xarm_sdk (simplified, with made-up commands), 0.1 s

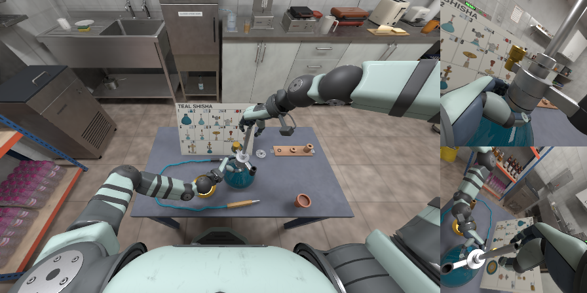R 451 -100 1080, -1 -1 -100, 45 90 -1, 20, tips 13 16 104, 12 62 105, 5 36 62, -8 34 56. L 453 -97 847, 9 -97 -22, -100 -9 0, 50, tips 14 -10 104, 18 -70 106, 4 -76 105, -10 -85 102. Base. Head 0 55. Camera 126 -1 1459, 57 0 -82, 0 -100 0
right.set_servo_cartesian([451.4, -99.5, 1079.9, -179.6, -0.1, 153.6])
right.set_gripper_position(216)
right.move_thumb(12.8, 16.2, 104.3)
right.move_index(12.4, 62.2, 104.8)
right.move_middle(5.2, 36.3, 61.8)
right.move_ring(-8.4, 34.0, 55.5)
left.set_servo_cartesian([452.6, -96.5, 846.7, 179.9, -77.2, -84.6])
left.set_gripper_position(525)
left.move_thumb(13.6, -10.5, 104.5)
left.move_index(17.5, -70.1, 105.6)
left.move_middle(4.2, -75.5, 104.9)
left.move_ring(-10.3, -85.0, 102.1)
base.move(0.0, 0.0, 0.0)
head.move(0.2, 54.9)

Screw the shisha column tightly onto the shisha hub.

right.set_servo_cartesian([451.6, -98.9, 1079.9, -179.6, -0.2, 180.8])
right.set_gripper_position(217)
right.move_thumb(12.5, 15.6, 104.1)
right.move_index(12.7, 62.2, 104.8)
right.move_middle(5.6, 36.4, 61.9)
right.move_ring(-8.4, 34.0, 55.6)
left.set_servo_cartesian([452.3, -97.2, 846.1, 180.2, -77.2, -85.0])
left.set_gripper_position(370)
left.move_thumb(11.2, -37.5, 98.5)
left.move_index(17.8, -54.2, 103.8)
left.move_middle(3.8, -66.0, 104.0)
left.move_ring(-11.1, -79.0, 103.1)
